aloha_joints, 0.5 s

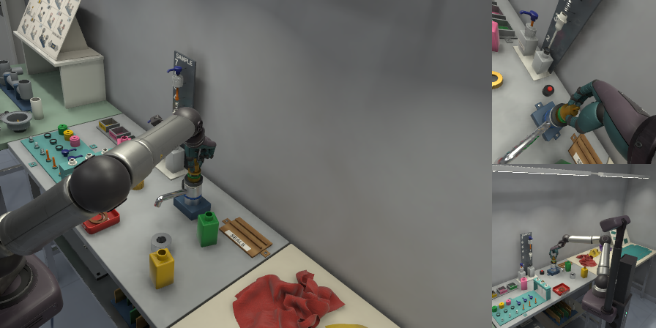R joints 63 47 78 87 -45 47 -1, 615 -83 173, 0 0 -100, 96 29 0, 18, tips 15 30 124, 23 63 125, 6 63 125, -10 43 56, -22 42 51. Torso joints 564. Base. Camera -160 -702 857, 72 41 -55, 56 -82 13
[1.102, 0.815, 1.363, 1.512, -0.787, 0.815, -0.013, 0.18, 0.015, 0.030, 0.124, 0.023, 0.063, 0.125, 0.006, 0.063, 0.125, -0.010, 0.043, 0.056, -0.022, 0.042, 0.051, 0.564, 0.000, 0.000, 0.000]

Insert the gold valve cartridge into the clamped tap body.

[1.098, 0.824, 1.347, 1.527, -0.798, 0.792, -0.008, 0.03, 0.016, 0.053, 0.116, 0.022, 0.051, 0.121, 0.006, 0.051, 0.120, -0.011, 0.043, 0.056, -0.022, 0.042, 0.051, 0.563, 0.000, 0.000, 0.000]
